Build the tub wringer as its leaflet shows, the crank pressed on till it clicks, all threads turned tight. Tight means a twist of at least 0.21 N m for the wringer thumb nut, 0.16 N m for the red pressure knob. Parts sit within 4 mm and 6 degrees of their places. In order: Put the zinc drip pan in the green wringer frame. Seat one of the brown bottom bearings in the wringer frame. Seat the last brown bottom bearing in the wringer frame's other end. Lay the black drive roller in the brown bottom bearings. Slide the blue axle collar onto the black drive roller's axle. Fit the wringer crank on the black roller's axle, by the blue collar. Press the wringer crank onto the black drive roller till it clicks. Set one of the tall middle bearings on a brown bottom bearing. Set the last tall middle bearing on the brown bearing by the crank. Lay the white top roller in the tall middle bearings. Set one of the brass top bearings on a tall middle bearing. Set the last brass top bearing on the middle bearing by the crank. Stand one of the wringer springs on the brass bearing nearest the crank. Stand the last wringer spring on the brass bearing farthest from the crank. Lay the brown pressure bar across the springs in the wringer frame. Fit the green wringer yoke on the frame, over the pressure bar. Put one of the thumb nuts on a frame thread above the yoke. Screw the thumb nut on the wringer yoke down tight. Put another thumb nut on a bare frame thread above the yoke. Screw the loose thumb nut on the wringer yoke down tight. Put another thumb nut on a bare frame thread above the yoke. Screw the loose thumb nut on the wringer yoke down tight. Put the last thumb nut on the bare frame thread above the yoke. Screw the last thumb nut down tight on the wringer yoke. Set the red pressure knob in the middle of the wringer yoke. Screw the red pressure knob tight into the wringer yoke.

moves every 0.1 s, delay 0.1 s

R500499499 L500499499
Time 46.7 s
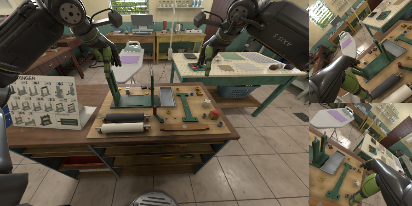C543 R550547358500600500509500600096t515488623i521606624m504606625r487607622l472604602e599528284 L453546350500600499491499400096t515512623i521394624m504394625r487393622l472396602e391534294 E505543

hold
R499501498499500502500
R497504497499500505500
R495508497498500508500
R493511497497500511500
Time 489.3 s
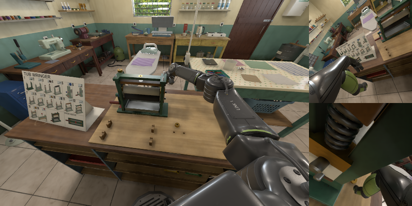C543 R502615396501600499401501513040t515519624i524574626m506575625r490541566l479539560e557556330 L387546270501600499514499401040t514480624i524426626m507425625r490460566l478460559e367542190 E477542

R500515498
R500519498500499501500
R501518498
R501511498
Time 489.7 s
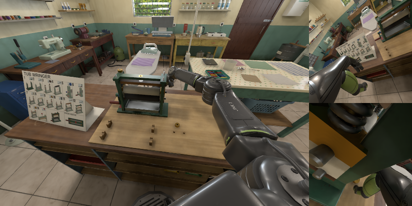C543 R502621396500600499401501513040t515519624i524574626m506575625r490541566l479539560e557560330 L387546270501600499514499401040t514480624i524426626m507425625r490460566l478460559e367542190 E477542

hold
hold
Rt500506500i500493500m500494500
Rt500503500i500498500m500498500
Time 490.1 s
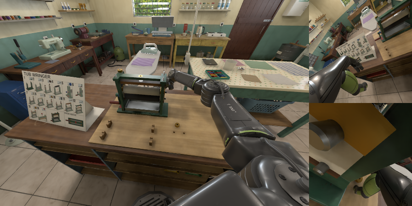C543 R502624396500600499401500512040t515519624i524574626m506575626r490541566l479539560e556561330 L387546270501600499514499401040t514480624i524426626m507425625r490460566l478460559e367542190 E477542

Rt501515497i499492498m500492497r500500498l500500498
Rt500503500i500494500m500495500r500499500l499500500
Rt500502500i500496500l500500501
Rt500494501i500503500m500498501r500500501
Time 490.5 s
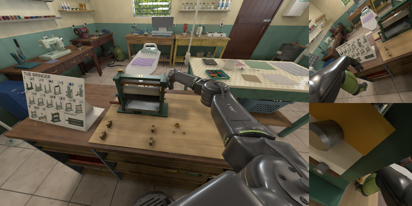C543 R502624396500600499401500513023t515528623i524567625m506567625r490540566l478539559e556561330 L387546270501600499514499401040t514480624i524426626m507425625r490460566l478460559e367542190 E477542

Rt500503499i500497499m500498499l501500500
Rt502518495i499489497m500492496r500501498l500501498
Rt503532488i498482495m500486494r500500497l501500497
Rt504533486i498482494m499485493r500500497l501500497
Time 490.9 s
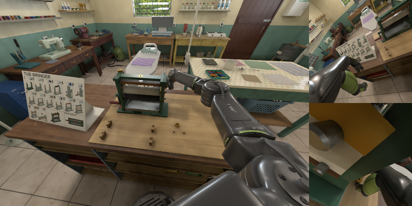C543 R502624396500600499401500513019t515530623i524565625m506564624r490540565l479539559e556561330 L387546270501600499514499401040t514480624i524426626m507425625r490460566l478460559e367542190 E477542

Rt504531487m499486494r500500497l501500497
Rt504529488i497482494m499487495r500500497
Rt504526490i497484495m500489496r500500497l500500498
Rt503523492i497486496m500491497r500500497l500500498
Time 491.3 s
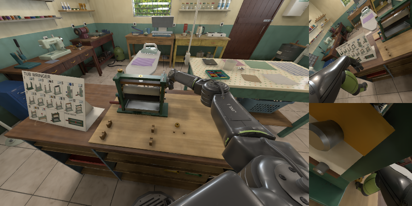C543 R502624396500600499401500513017t515531623i524565625m505562624r490540561l479539555e556561330 L387546270501600499514499401040t514480624i524426626m507425625r490460566l478460559e367542190 E477542

Rt503520493i498488496m501493497l500500498
Rt502517495i498489497m501494498r500501497l500501498
Rt502514496i498490497m501495498l500501498
R500499499t502513496i498491497m500496498
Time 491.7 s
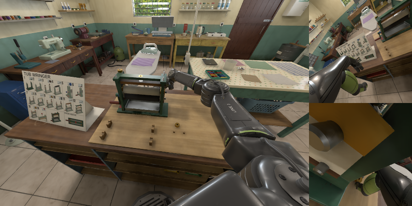C543 R502624396500600499401500513018t515530623i524565625m506563624r490540558l479540553e556561330 L387546270501600499514499401040t514480624i524426626m507425625r490460566l478460559e367542190 E477542

R499499499t502512497i498492498m500496499r499501499l500501499
Rt502511497m500497499
Rt502513497m500496499r500501499l500501499
Rt502513496r500501499
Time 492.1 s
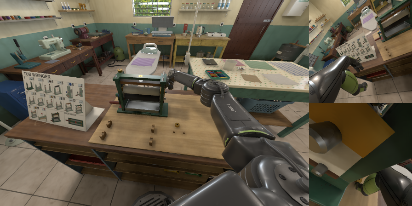C543 R501624396500600499401500513019t515530624i524565625m506563624r490541557l478541551e556561330 L387546270501600499514499401040t514480624i524426626m507425625r490460566l478460559e367542190 E477542

hold
R501494499
R501485499501500500500
R503472500502500500500e509483499
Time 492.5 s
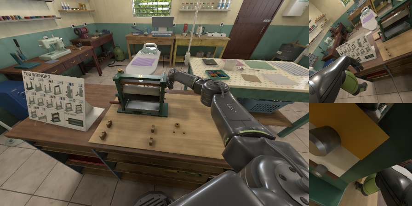C543 R501623396500600499401500512019t516530624i524565625m506563625r490542556l478542551e556561330 L387546270501600499514499401040t514480624i524426626m507425625r490460566l478460559e367542190 E477542

R505461501504500501500e514478498
R506454502506500502500e518478497
R507450502507500503500e518478496
R508449502508500503500e517478496
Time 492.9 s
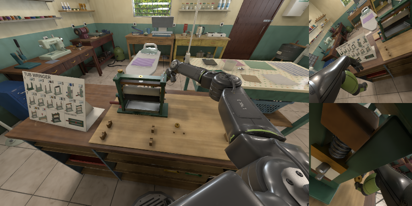C543 R503607397498600506401498513019t516530624i524565625m506563625r490542556l478542551e562553329 L387547270501600499514499401040t514480624i524426626m507425625r490460566l478460559e367542189 E477542

R508448503508500502500e514478494
R508448503508500502500e510481496
R507448503508500502500e508480495
R508449501507500502500e507480494
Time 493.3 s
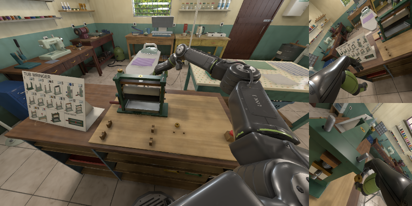C543 R506584399495598518401493512019t516530624i524565625m506563625r490542556l478542551e569544327 L387546270501600499514499401040t514480624i524426626m507425625r490460566l478460559e367542190 E477542

R508449497505500502500e505480495
R507451489500500500500e502481495
R505455479494500498500e499479494
R504462469489500497500e499479495
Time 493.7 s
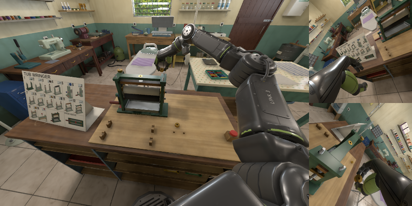C543 R509563397494597522401491512019t516530624i524565625m506563625r490542556l478542551e572535324 L387546270501600499514499401040t514480624i524426626m507425625r490460566l478460559e367542190 E477542

R503471462485500496500e499481495
R502483466485499496500t501512496i499490497r500501500
R501497476489499497500
R501503487493500498500
